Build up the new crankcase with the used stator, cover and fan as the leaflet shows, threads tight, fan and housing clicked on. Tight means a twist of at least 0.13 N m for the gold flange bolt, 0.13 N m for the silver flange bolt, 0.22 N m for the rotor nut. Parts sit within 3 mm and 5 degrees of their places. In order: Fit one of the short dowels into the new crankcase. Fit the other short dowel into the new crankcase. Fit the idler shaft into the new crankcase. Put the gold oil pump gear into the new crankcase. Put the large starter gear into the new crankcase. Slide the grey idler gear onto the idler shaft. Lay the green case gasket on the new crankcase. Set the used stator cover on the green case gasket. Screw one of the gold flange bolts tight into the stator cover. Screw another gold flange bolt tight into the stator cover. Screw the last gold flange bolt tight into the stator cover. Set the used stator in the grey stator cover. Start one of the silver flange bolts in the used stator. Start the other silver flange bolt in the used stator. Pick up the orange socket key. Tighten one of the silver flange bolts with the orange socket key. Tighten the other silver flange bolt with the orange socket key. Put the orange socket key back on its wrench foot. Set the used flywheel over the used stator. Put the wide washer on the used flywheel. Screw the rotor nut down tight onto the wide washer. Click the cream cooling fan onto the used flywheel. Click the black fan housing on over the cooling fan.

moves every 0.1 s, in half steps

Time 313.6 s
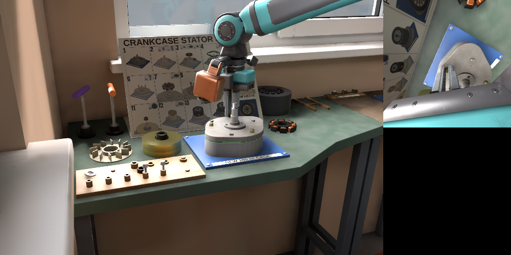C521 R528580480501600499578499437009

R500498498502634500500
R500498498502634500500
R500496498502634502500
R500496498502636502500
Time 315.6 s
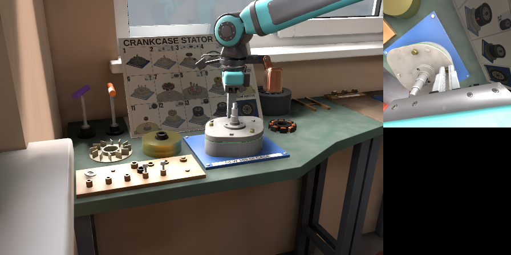C521 R527580480500600500511500599009

R502496500500572498500
hold
hold
hold
hold
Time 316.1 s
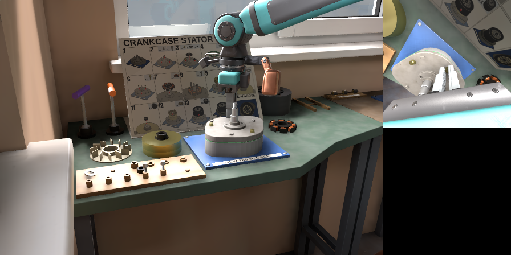C521 R528580480500600499533501594009

R502496498500500500510
R502496498500500500508
hold
hold
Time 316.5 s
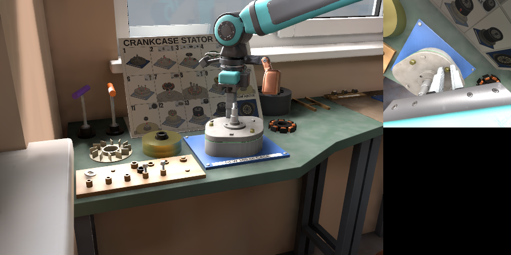C521 R528580480500600499533501594017

R502498500500484500500
R502498500500458500500
R502498498500424500500
R502496498500394502500
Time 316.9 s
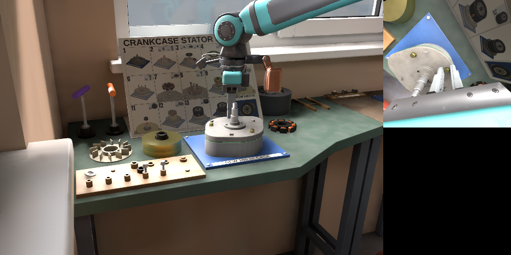C521 R528580480500600499503501600017

R500496498500376502500
R502496498500368502500
R502498498502368500500
R502498498502366500500
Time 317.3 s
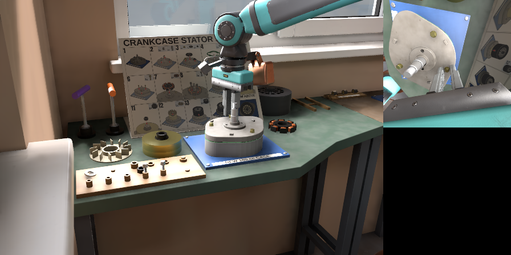C521 R528580480500600499430501571017

R502498498502366502500
R502498498500366502500
R502496498500368502500
R502496498500368500500
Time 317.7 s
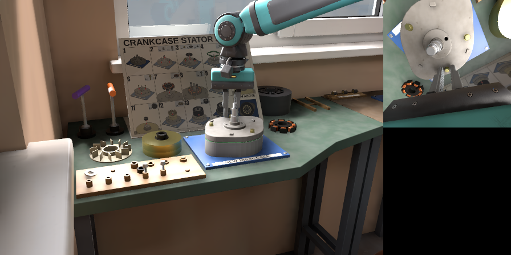C521 R527580480500600500400500496017

R502498500500366500500
R502498500500366500500
R502498500500366502500
R502496498500366502500
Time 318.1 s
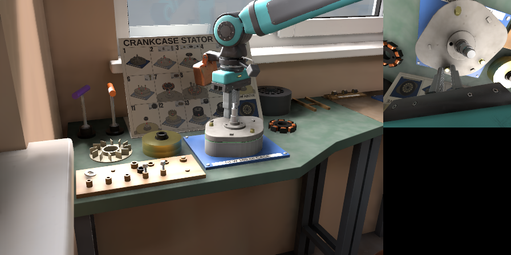C521 R528580481500600500436500423017

R502496498500366502500
R502496498500366500500
R502498498500368500500
R502498498500368500500
